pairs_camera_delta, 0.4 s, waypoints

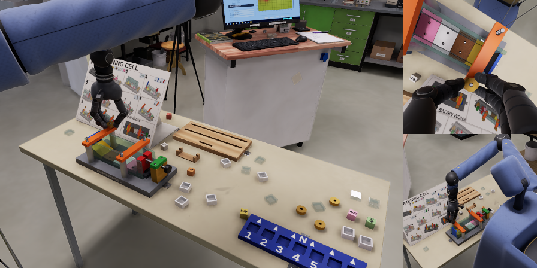R -348 -44 1176, -5 84 55, -99 -11 7, 18, tips 0 -21 176, 15 19 177, -15 21 178. Base. Camera 727, 2 -85 -53

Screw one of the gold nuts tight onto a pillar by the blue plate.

position x=-1 y=-1 z=-1 rotation rx=-0.5 ry=+13.6 rz=+8.5 grip=-14 thumb thumb_x=+0 thumb_y=+24 thumb_z=-11 index index_x=+0 index_y=-16 index_z=-7 middle middle_x=+0 middle_y=-20 middle_z=-7
